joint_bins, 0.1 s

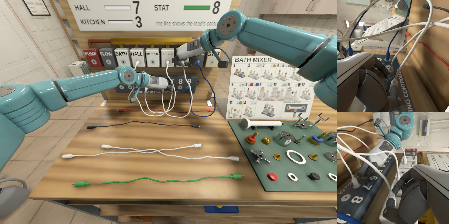R joints 118 25 -91 67 112 -44 -66, 714 -63 240, 68 7 -73, -2 100 8, 3, tips 17 34 106, 18 58 108, 6 45 62. L joints 104 25 -94 72 108 -25 -66, 715 26 111, 67 -16 -72, 2 98 -20, 3, tips 17 -34 107, 18 -58 108, 6 -46 62. Torso joints 203. Base. Head 0 41. Camera 197 0 414, 75 0 -66, 0 -100 0

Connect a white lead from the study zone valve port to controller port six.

128 127 129 126 129 127 126 1 129 129 128 128 127 127 128 128 128 127 127 130 125 129 126 125 0 128 128 128 128 128 128 128 128 128 128 128 128 128 128 128
